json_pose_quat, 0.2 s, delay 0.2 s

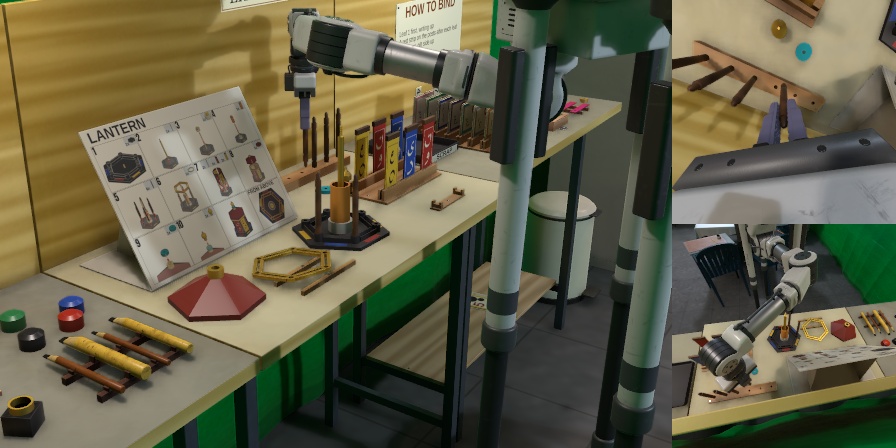R 851 92 149, 1 0 -100, -86 51 0, 11. Base. Camera -784 1062 677, 78 -50 -38, -54 -84 0
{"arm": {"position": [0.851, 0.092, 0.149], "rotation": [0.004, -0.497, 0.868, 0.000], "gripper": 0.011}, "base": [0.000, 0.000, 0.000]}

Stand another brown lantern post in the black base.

{"arm": {"position": [0.750, 0.103, 0.166], "rotation": [0.001, -0.498, 0.867, 0.000], "gripper": 0.000}}
